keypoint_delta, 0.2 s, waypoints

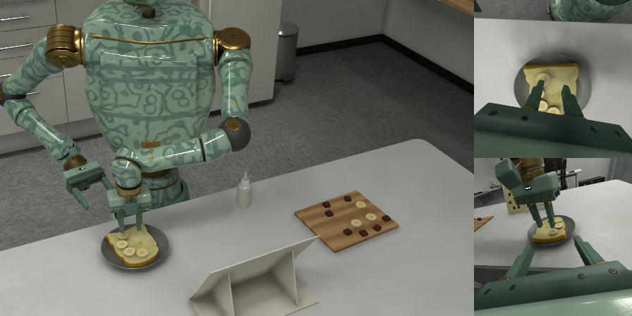R -334 1092 1406, 61 30 -73, -76 -1 -65, 80. L -235 1115 1320, -1 100 0, 96 1 29, 35. Base. Camera 1176, 3 55 83, 100 -6 0

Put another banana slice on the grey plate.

R501500500500500500500500500 L560496511507501501496501499 B500500500
